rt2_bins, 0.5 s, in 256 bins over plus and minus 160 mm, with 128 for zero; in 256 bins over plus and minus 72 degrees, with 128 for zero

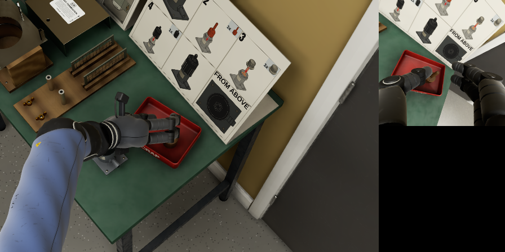R 935 156 153, 74 26 -63, 61 -65 46, 40, tips 0 -32 176, 15 30 178, -15 31 178. Base. Camera 701 -387 1376, 22 38 -90, 94 -34 8

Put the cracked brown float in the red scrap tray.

0 114 121 173 128 128 128 188 128 128 128 128 128 128 128 128 128 128 128 128
